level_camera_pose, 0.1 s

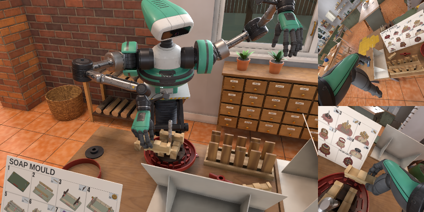R -46 636 769, 22 97 -9, -30 -2 -95, 23, tips 14 27 124, 23 64 125, 6 65 125, -10 43 56, -22 42 51. L 477 292 922, 0 100 0, -3 0 100, 96, tips 15 12 123, 21 -106 124, 4 -106 125, -13 -107 122, -28 -104 102. Base. Camera 1598, -1 51 86, 100 2 0
R488659442522597491470498405023t500500500i500500500m500500500r500500500l500500500 L619573480500600500497500600096t500500500i500500500m500500500r500500500l500500500 B500500500

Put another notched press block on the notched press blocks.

R496659450522597491469499405008t503522493i498488496m500491497
